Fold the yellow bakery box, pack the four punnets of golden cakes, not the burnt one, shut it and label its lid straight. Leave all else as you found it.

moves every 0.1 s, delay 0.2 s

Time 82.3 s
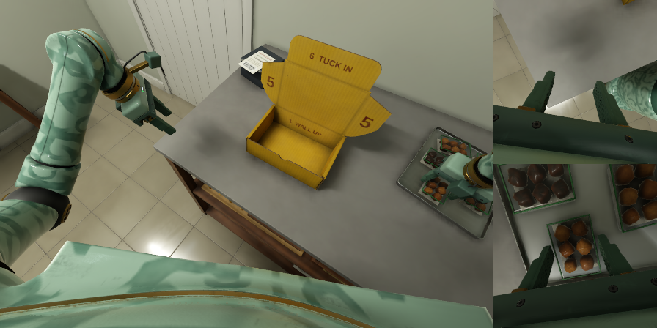C561 R631629303518597518570500429062e636550228 L451605341536593512533500406055e403592279 E508561

R500499500500500500497
hold
R500499500500500500497
hold
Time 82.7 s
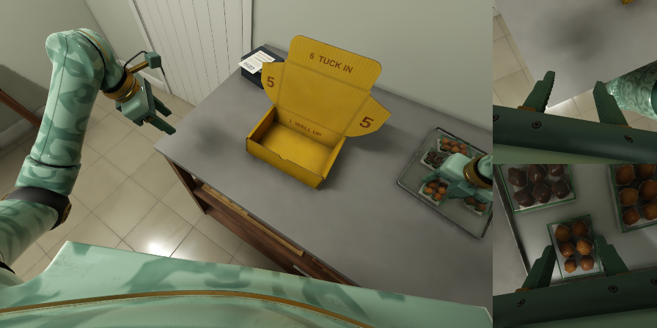C561 R631629303518597518570500429056e636550228 L451605341536593512533500406055e403592279 E508561

hold
R500500499501500500496
R500500499500500500509
R500500499500500500500
hold
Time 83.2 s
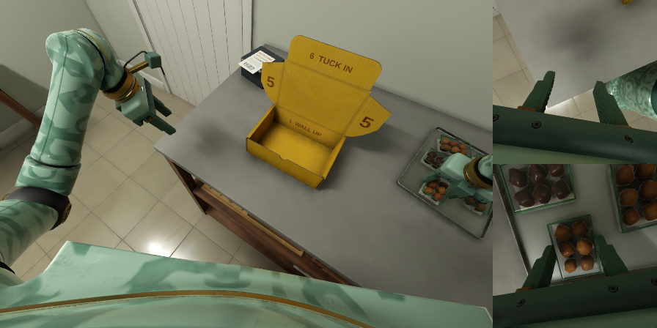C561 R631629303518597518570500429055e636550227 L451605341536593512533500406055e403592279 E508561

hold
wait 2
R500474500
R498450500500499500500
R488441501500492500500
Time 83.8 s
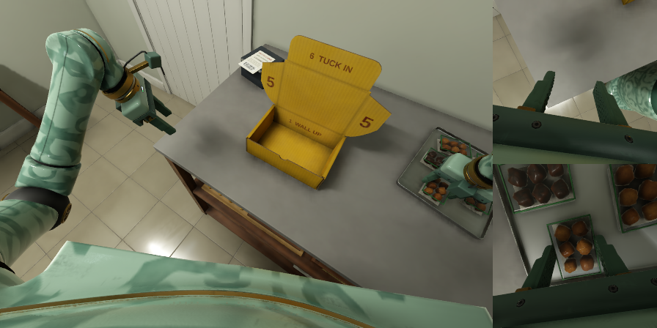C561 R631626303518597518570500429056e636549227 L451605341535593512533500406055e403592279 E508561

R475449502500482500500
R461467504500471500500
R450485505500463500500
R444495506500459500500
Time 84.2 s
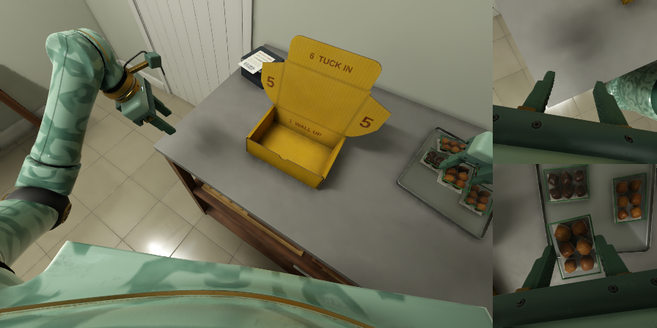C561 R622606304514597522585500447056e637542225 L451605341536593512533500406055e403592279 E508561

R442497506500459500500
R442497505500460500500
R441497506500460500500e493519527
R440498510500464500500
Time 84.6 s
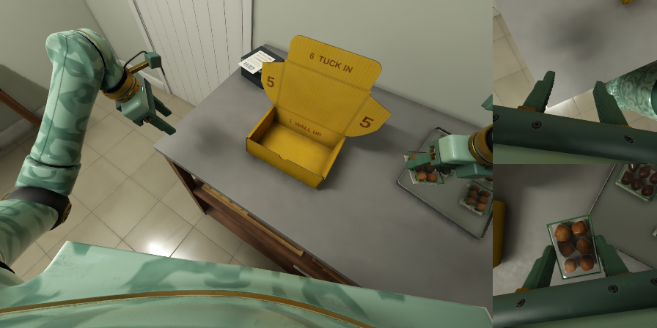C561 R601604306501597526600500496056e636546229 L451605341535593512533500406055e403592279 E508561

R440498515500471500500
R441498519500478500500
R442498522500482501500
R442498523500483500500
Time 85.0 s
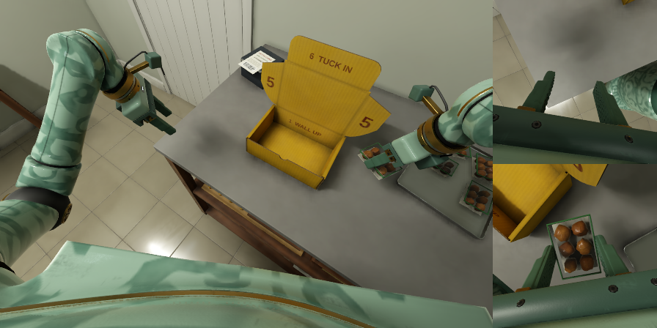C561 R573604313488597523589500546056e629559249 L451605341535593512533500406055e403592279 E508561

R442498522501484500500
R442497522501484500500
R443497522501484500500
R443498523500484500500
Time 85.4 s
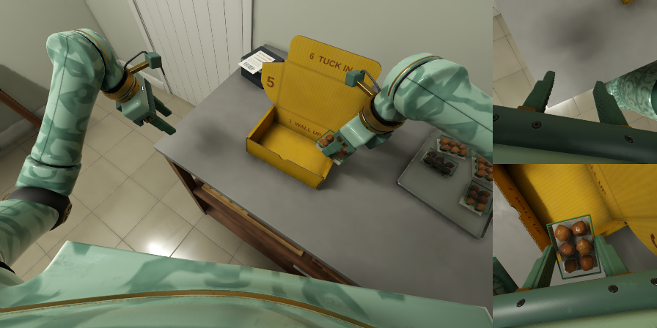C561 R551604322484597520577500564056e618564266 L451605341535593512533500406055e403592279 E508561

R445501523500485501500e453508533
R456513523501487501500e457514521
R471524522501491501500e466518510
R486519514501495501500
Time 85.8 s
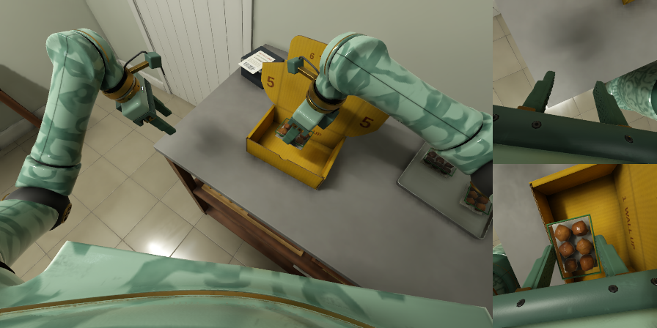C561 R526605333479597514558500581056e595568285 L451605341535593512533500406055e403592279 E508561

hold
R501501501
R502500500
R502502500
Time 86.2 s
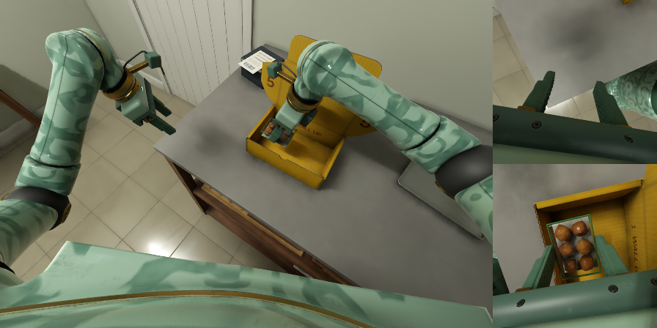C561 R522610337478596514554500584056e590571286 L451605341536593512533500406055e403592279 E508561

R504514500
R506528499
R504535499
R502534500
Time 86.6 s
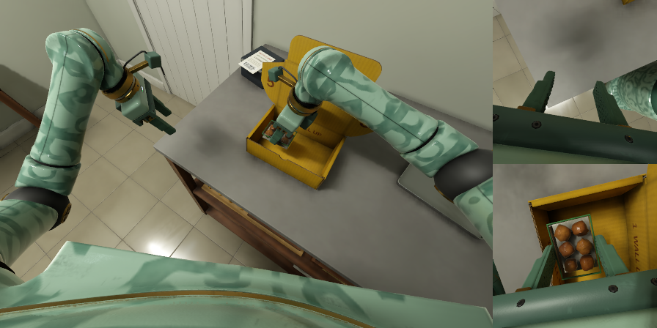C561 R524614337478597514554500584056e590572285 L451605341536593512533500406055e403592279 E508561

R500527500
R500518499
R500509499
hold
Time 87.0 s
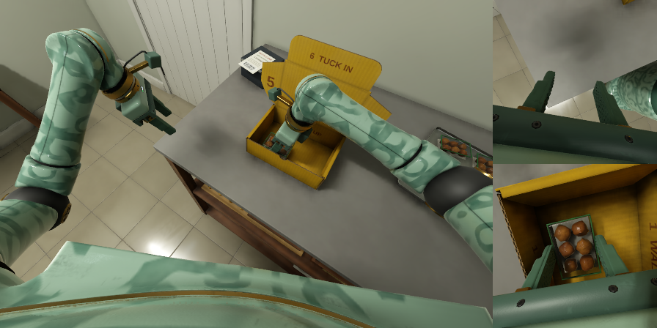C561 R524628337478597514554500584056e588580280 L451605341536593512533500406055e403592279 E508561

hold
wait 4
R500500500500500500510
R500500500500500500506
hold
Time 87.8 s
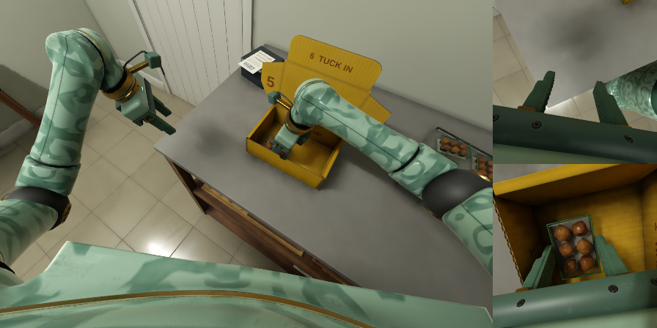C561 R524629337478596514554500584056e588580280 L451605341536593512533500406055e403592279 E508561

R500499499
R500495499
R499477497
R499456496
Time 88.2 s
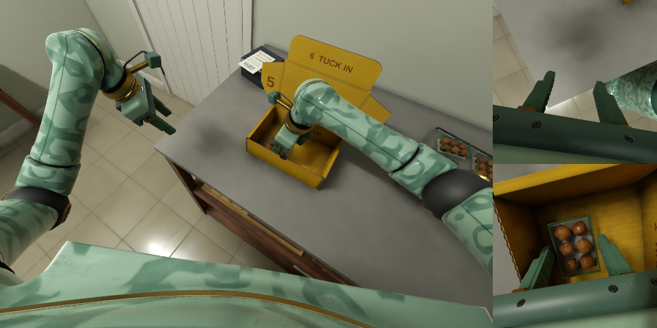C561 R524629337478596514554500584062e588580280 L451605341536593512533500406055e403592279 E508561

R502444493500501500500
R511445490500504500503
R529461485501508500500
R547480480502512500500e543490476
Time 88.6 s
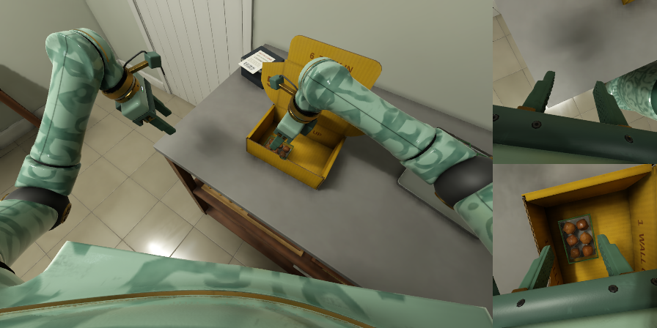C561 R524614335478596515555500584062e592573283 L451605341536593512533500406055e403592279 E508561

R557493478502515501500e547497464
R560499478502516501500e547497457
R561502478502516501500
R561502477502516501503
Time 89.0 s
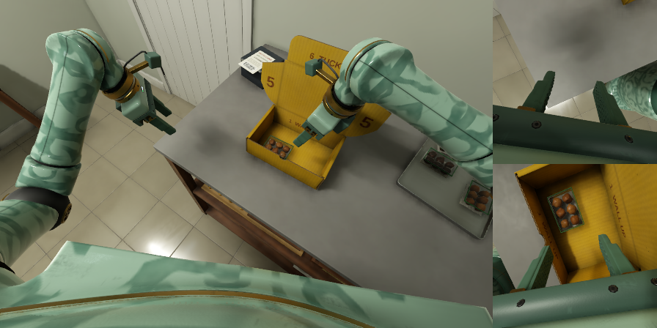C561 R544603327481596522570498572065e612567271 L451605341536593512533500406055e403592279 E508561

R561501477502516501500
R560501478502516500500
R560501480502516500500
R561502483502517501500
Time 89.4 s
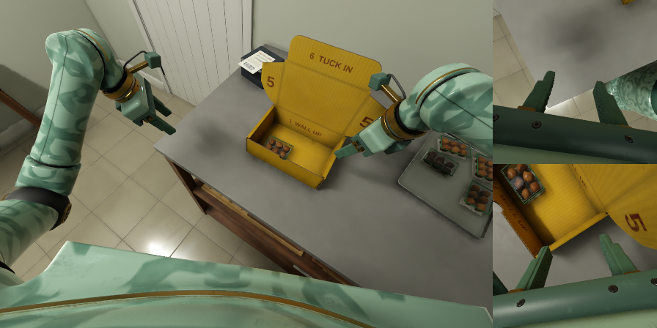C561 R569603317485594529584496554068e629561248 L451605341536593512533500406055e403592279 E508561

R562502489502517501500
R564501496502518501500
R564501501503519501500
R564502503503520501500
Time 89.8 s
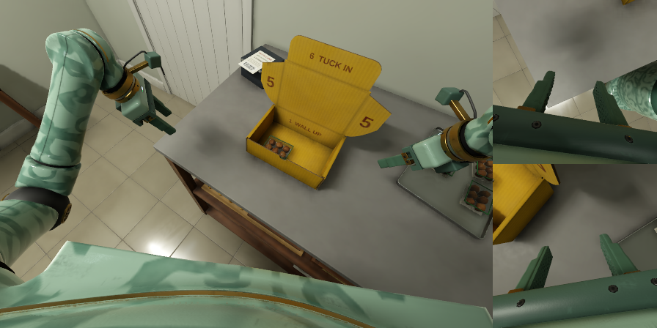C561 R592604311491593535594496535068e635551232 L451605341536593512533500406055e403592279 E508561

R564502504503520500500
R564501504503519500500
R564501504503519500500
R564502504503520501500
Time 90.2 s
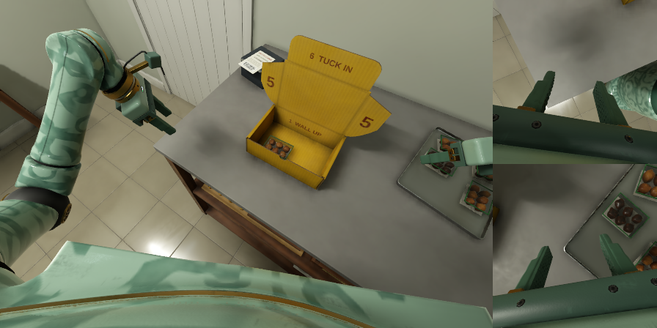C561 R619605312501592539600496507068e637541222 L451605341536593512533500406055e403592279 E508561

R564502504503520501500
R564502504503519501500
R563503504503519500500
R560506506503518500500
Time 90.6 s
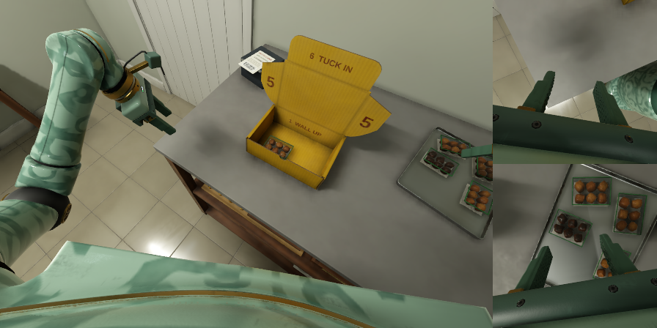C561 R646605314511590542598498479068e637539221 L451605341536593512533500406055e403592279 E508561

R550521512503514500500
R535534516502509500500
R517527512
hold
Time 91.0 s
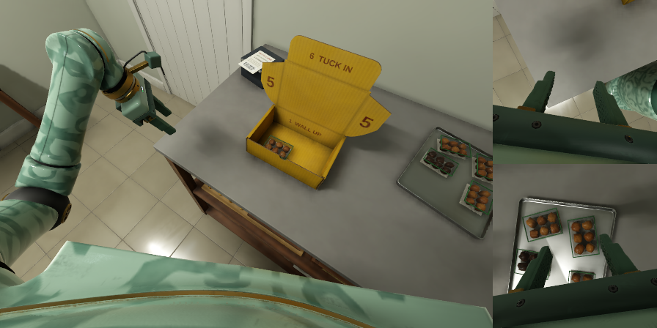C561 R673611317521588542589500454068e636550230 L451605341536593513533500406055e403592279 E508561

R499500501
hold
hold
hold
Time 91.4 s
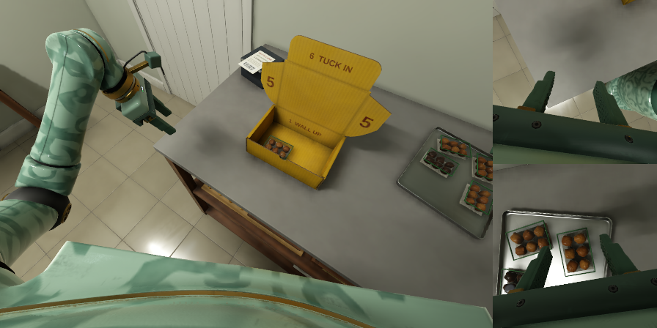C561 R676616319522588542588500452068e635553232 L451605341536593513533500406055e403592279 E508561

hold
hold
R499500500
hold
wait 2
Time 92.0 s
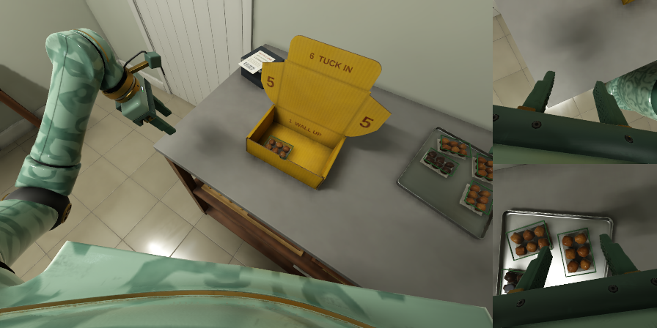C561 R676616319523588542588500452068e635553232 L451605341536593512533500406055e403592279 E508561

R496513497500501500500
R493527495
R494531496500501500500
R498524498
R500514499
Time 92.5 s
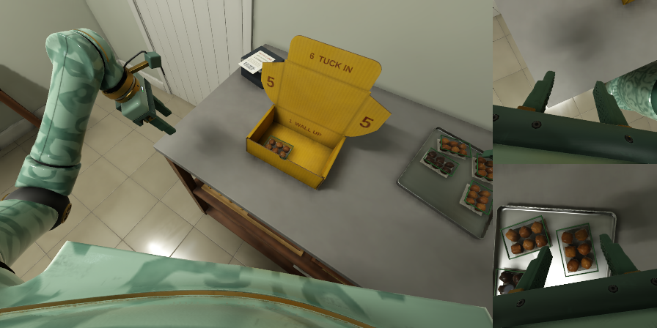C561 R674623318523588541587500452068e634556232 L451605341536593512533500406055e403592279 E508561

hold
hold
R499499500500500500497
R499499500500500500496
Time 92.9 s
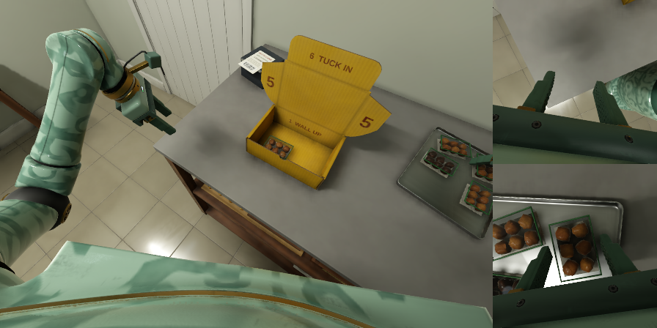C561 R674629318523588541587500451068e633558233 L451605341536593512533500406055e403592279 E508561

hold
R500499499500500500497
hold
R500499500500500500497
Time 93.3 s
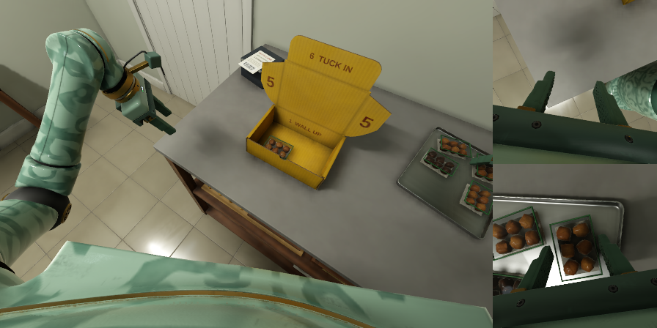C561 R674628318523588541587500451064e633558233 L451605341536593512533500406055e403592279 E508561

hold
R500500500500500500497
hold
R500500499
